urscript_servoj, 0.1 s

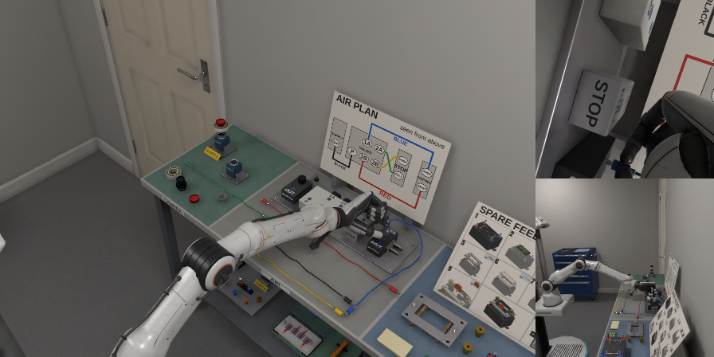R joints 2 53 63 -116 23 36, 979 -162 66, 44 -81 -39, 88 48 0, 0, tips 24 52 154, 26 78 157, 9 64 89, -14 61 79, -32 59 72. Torso joints 430. Base. Camera -128 -658 1307, 55 51 -66, 67 -75 -1
servoj([0.0375, 0.9264, 1.1030, -2.0254, 0.4075, 0.6246])
rq_move(255)
set_thumb([0.024, 0.052, 0.154])
set_index([0.026, 0.078, 0.157])
set_middle([0.009, 0.064, 0.089])
set_ring([-0.014, 0.061, 0.079])
set_little([-0.032, 0.059, 0.072])
set_torso([0.430])
set_base([0.000, 0.000, 0.0000])

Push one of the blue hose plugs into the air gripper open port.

servoj([0.0379, 0.9307, 1.1067, -2.0397, 0.4097, 0.6387])
set_thumb([0.026, 0.061, 0.150])
set_index([0.027, 0.070, 0.153])
set_little([-0.031, 0.059, 0.072])
